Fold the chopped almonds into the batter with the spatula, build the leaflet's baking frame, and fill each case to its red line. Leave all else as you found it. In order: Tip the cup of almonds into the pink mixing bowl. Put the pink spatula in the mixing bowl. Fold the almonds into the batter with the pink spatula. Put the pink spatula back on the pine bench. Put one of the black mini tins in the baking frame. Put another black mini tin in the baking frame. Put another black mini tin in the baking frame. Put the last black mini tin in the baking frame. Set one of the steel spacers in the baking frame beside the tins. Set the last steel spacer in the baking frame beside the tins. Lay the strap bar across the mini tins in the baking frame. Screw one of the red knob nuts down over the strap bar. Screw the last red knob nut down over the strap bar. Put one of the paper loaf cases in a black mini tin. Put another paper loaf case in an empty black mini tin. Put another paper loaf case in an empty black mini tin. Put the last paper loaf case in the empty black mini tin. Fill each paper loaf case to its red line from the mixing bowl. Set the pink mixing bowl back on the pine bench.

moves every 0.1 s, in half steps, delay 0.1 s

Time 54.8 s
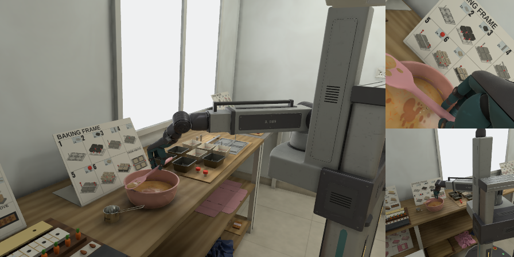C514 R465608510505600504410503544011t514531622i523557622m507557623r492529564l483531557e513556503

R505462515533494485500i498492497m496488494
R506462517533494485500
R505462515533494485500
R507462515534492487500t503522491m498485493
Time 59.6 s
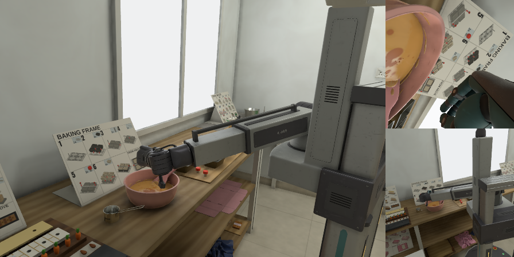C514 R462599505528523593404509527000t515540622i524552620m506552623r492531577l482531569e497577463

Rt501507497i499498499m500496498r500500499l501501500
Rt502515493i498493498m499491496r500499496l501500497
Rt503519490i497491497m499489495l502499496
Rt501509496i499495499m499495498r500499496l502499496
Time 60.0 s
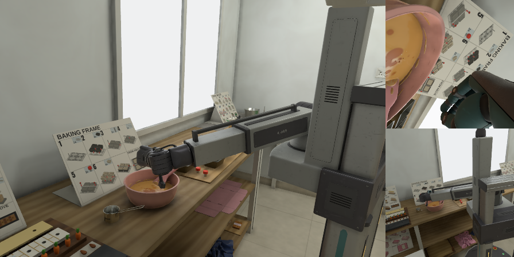C514 R462599505528523593404509527000t516544621i524551620m506550622r492531576l482532568e497577463

Rt500501500i500499500m500499500r500499496l502500496
Rr500499496l501499496
Rt500502499m500499500r500499496l500500497
Rt500504499m500499499r500499496l500500499
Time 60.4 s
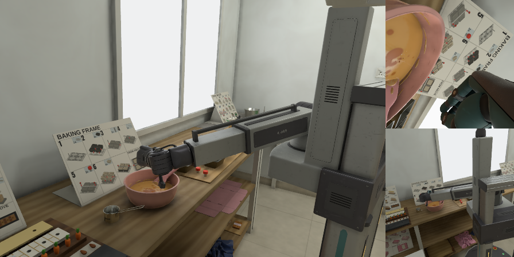C514 R462599505528523593404509527000t516542622i524551620m506550623r492529572l484531563e497577463

Rr500500497
Rl500500502
Rr500501499
Ri499498499
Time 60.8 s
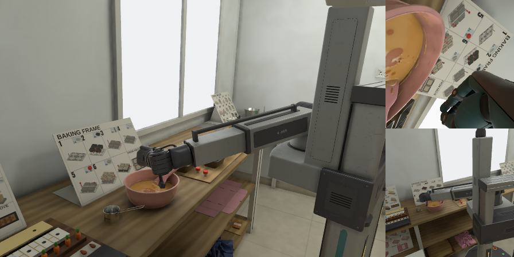C514 R462599505528523593404509527000t516543622i524552620m506551623r492529570l483531562e497577463

hold
hold
hold
hold
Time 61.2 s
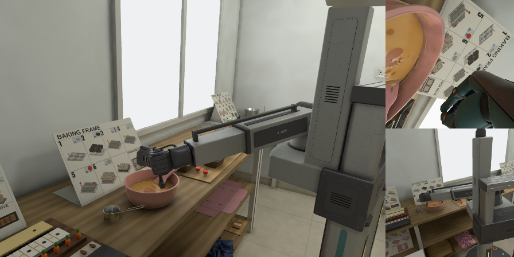C514 R462599505528523593404509527000t516543622i523552620m506551623r492530571l483531563e497577463

hold
hold
hold
hold
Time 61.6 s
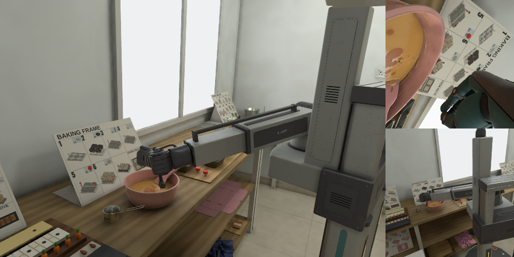C514 R462599505528523593404509527000t516543622i523552620m506551623r492530571l483531563e497577463

hold
hold
hold
hold
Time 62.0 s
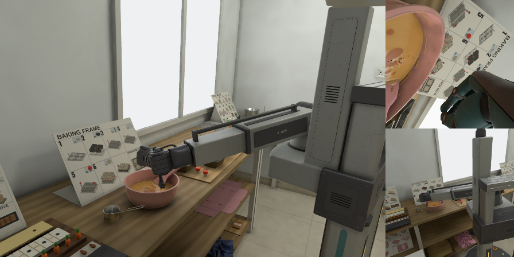C514 R462599505528523593404509527000t516543622i523552620m506551623r492530571l483531563e497577463

hold
hold
hold
hold
